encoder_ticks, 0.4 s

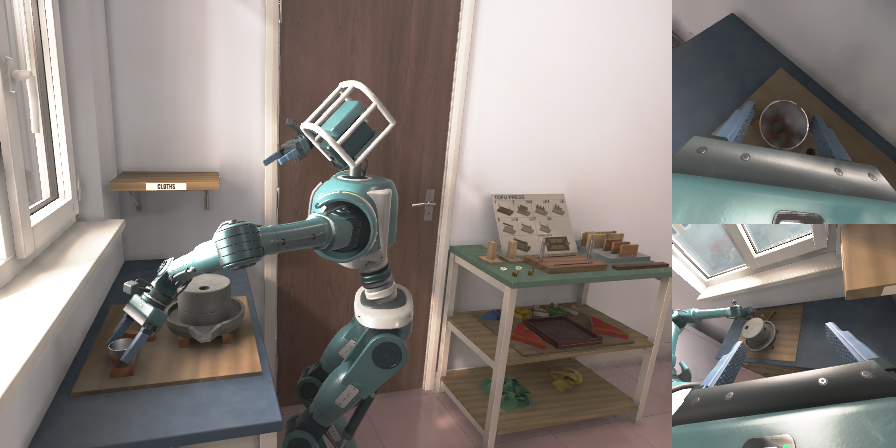R joints 75 91 -18 136 -59 65 26, 314 -213 446, 65 61 -46, 61 -77 -16, 110. L joints 98 56 -123 100 -134 72 110, 541 415 66, 44 51 -74, 76 -65 0, 78. Torso joints 363. Base. Camera -10 1323 624, 7 -97 -24, -100 -8 4
2900,3086,1847,3594,1374,2793,2346,110,3168,2680,647,3181,520,2866,3302,78,363,0,0,2048

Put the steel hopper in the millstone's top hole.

2900,3086,1847,3594,1374,2793,2346,110,3168,2681,647,3182,519,2866,3303,38,363,0,0,2048
